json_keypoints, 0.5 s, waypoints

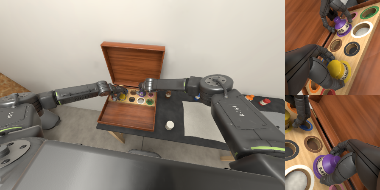R 561 75 892, 0 0 -100, 87 50 0, 58, tips 13 4 105, 20 74 105, 5 75 105, -8 33 55, -18 33 50. L 497 215 891, 0 0 -100, -87 50 0, 53, tips 13 -6 104, 20 -72 105, 5 -72 105, -8 -34 55, -18 -33 50. Base. Head 8 55. Camera 126 12 1479, 56 8 -82, 14 -99 0
{"right": {"points": [561.2, 74.6, 1012.2, 527.3, 55.3, 892.2, 595.1, 94.2, 892.2], "thumb": [12.8, 3.8, 104.5], "index": [19.7, 74.2, 105.5], "middle": [4.8, 74.8, 105.1], "ring": [-8.4, 33.4, 55.4], "little": [-17.8, 33.5, 49.7]}, "left": {"points": [497.9, 215.4, 1011.1, 465.6, 233.3, 891.1, 529.1, 196.6, 891.0], "thumb": [12.7, -6.2, 104.4], "index": [19.9, -72.1, 105.3], "middle": [4.8, -72.0, 105.1], "ring": [-8.3, -34.3, 55.0], "little": [-18.3, -33.2, 50.1]}, "base": [0.0, 0.0, 0.000], "head": [0.141, 0.961]}

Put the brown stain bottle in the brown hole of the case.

{"right": {"points": [561.8, 73.7, 1042.2, 525.3, 53.0, 922.2, 598.2, 94.8, 922.2], "thumb": [12.8, 0.8, 104.5], "index": [19.7, 77.2, 105.5], "middle": [5.8, 77.8, 105.1], "ring": [-8.5, 33.3, 54.9], "little": [-17.9, 32.4, 49.6]}, "left": {"points": [497.8, 215.3, 1011.1, 463.0, 234.7, 891.2, 531.6, 195.1, 891.0], "thumb": [12.7, -3.2, 104.4], "index": [19.9, -75.1, 105.3], "middle": [4.8, -75.0, 105.1], "ring": [-8.3, -34.2, 54.3], "little": [-17.9, -33.3, 49.4]}}
